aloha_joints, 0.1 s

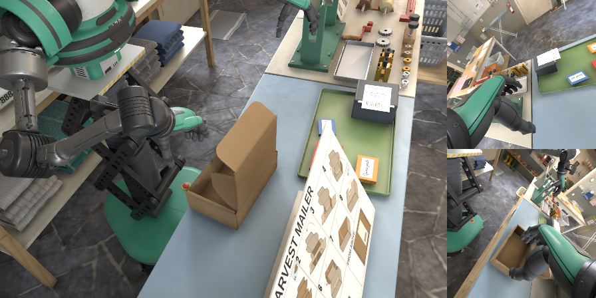R joints 42 49 -13 94 -86 106 122, 442 -284 234, -1 0 -100, 3 100 0, 70, tips 15 4 124, 21 90 125, 4 89 125, -13 90 122, -28 92 108. L joints 63 50 -51 105 41 -95 64, 549 256 233, 1 -1 -100, -90 -43 0, 88, tips 14 5 124, 21 -98 125, 4 -98 125, -13 -98 122, -27 -96 107. Torso joints 334. Base. Camera 783 -714 784, -33 60 -73, 91 40 -9
[1.104, 0.876, -0.882, 1.832, 0.713, -1.650, 1.112, 0.92, 0.014, 0.005, 0.124, 0.021, -0.098, 0.125, 0.004, -0.098, 0.125, -0.013, -0.098, 0.122, -0.027, -0.096, 0.107, 0.732, 0.850, -0.235, 1.648, -1.506, 1.853, 2.123, 0.73, 0.015, 0.004, 0.124, 0.021, 0.090, 0.125, 0.004, 0.089, 0.125, -0.013, 0.090, 0.122, -0.028, 0.092, 0.108, 0.334, 0.000, 0.000, 0.000]

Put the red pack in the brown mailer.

[1.105, 0.872, -0.884, 1.819, 0.713, -1.644, 1.106, 0.92, 0.015, 0.005, 0.124, 0.021, -0.098, 0.125, 0.004, -0.098, 0.125, -0.013, -0.098, 0.122, -0.027, -0.098, 0.105, 0.742, 0.843, -0.244, 1.638, -1.512, 1.854, 2.122, 0.73, 0.015, 0.005, 0.124, 0.021, 0.090, 0.125, 0.004, 0.089, 0.125, -0.013, 0.090, 0.122, -0.028, 0.092, 0.108, 0.334, 0.011, 0.008, -0.056]
